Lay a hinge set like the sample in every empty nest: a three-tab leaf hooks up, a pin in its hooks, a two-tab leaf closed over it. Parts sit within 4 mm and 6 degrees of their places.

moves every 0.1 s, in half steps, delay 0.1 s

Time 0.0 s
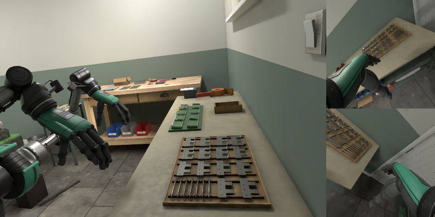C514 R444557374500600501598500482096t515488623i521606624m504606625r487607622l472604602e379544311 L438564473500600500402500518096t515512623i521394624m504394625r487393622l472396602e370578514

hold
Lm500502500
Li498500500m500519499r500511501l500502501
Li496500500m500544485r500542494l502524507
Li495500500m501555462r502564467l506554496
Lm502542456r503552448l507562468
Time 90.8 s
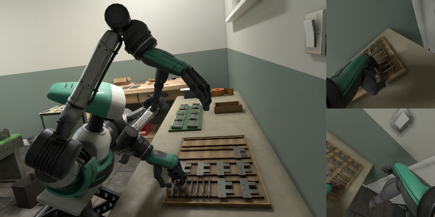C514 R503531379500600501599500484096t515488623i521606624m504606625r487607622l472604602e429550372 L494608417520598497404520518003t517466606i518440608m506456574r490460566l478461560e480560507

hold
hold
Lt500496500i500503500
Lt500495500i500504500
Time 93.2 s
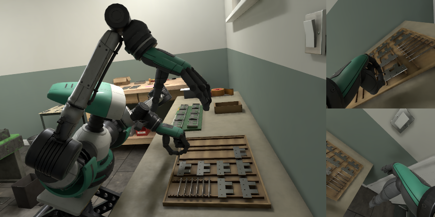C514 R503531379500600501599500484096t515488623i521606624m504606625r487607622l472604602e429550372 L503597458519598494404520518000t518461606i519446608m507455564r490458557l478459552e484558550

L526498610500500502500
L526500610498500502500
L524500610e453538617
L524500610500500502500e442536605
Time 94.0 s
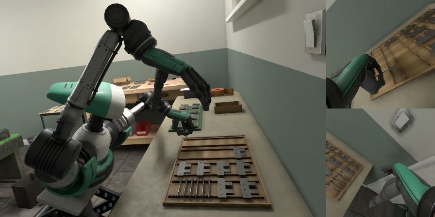C514 R503531379500600501599500484096t515488623i521606624m504606625r487607622l472604602e429550372 L513597502518598491403519518000t518461606i519446608m507455565r490457557l478458552e465572591

L526498608498500502500
L526498610498500502500
L526498610
L526498608498500500500
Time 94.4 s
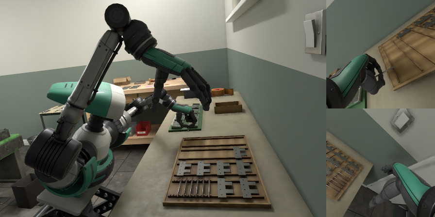C514 R503531379500600501599500484096t515488623i521606624m504606625r487607622l472604602e429550372 L519597529516598489403518518000t518461606i519446608m507455565r490457557l478458552e443584605

L526498608496500499500
L528498611
L528498611498500502500
L526498610498500502500e467518508
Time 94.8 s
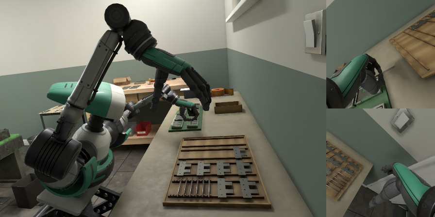C514 R503531379500600501599500484096t515488623i521606624m504606625r487607622l472604602e429550372 L524597552515598487403518518000t518461606i519446608m507455565r490457557l478458552e430588609

L526498610e475516505
L528500611498500500500e485510504
L528498611498500502500e492504501
L526498610498500502500e502502500
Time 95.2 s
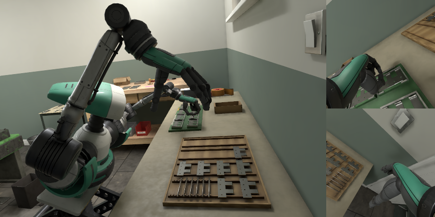C514 R503531379500600501599500484096t515488623i521606624m504606625r487607622l472604602e429550372 L529597573515598485403517518000t518461606i519446608m507455565r490457557l478458552e426591609

L526500610
L528498611498500500500
L526498610t500497499i500504497
L526498610
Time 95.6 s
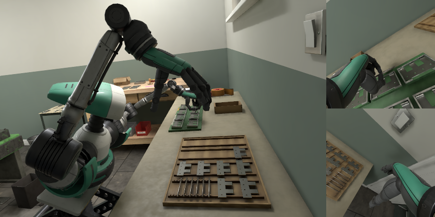C514 R503531379500600501599500484096t515488623i521606624m504606625r487607622l472604602e430550372 L534597596514597482403517518000t518461606i519446608m507455565r490457557l478458552e428590609

L527500606500500500500
L524504596
L519508583500498502500
L514512566
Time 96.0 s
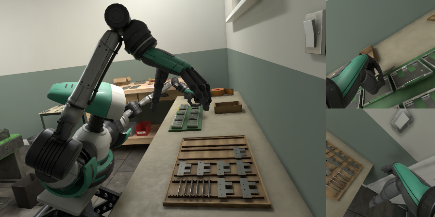C514 R503531379500600501599500484096t515488623i521606624m504606625r487607622l472604602e430550372 L539598620513597481403516518000t518461606i519446608m507455565r490457557l478458552e438586607

L512514550500500500500
L508514531498500500500
L504508519
L501504508
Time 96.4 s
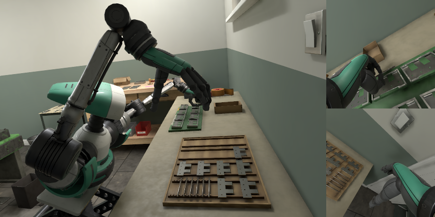C514 R503531379500600501599500484096t515488623i521606624m504606625r487607622l472604602e430550372 L541601627512597480403516518000t518461606i519446608m507455565r490457557l478458552e443585605

L500500502
hold
hold
L494504501498506502500
L488508500496510501500
